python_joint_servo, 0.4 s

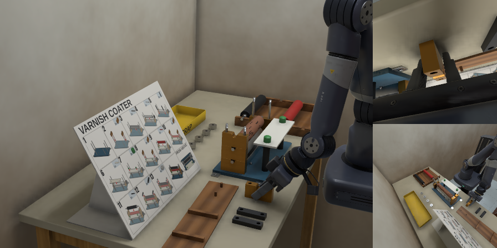R joints -65 42 123 -96 36 157, 323 255 15, 64 0 -77, 1 100 1, 30. Torso joints 476. Base. Camera 14 1480 705, 37 -85 -37, -92 -40 2
arm.servo_j([-1.131, 0.731, 2.142, -1.679, 0.625, 2.742])
arm.gripper.move(0.030)
torso.move(0.476)
base.move(0.000, 0.000, 0.000)

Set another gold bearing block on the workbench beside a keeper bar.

arm.servo_j([-1.132, 0.735, 2.143, -1.686, 0.627, 2.752])
arm.gripper.move(0.044)
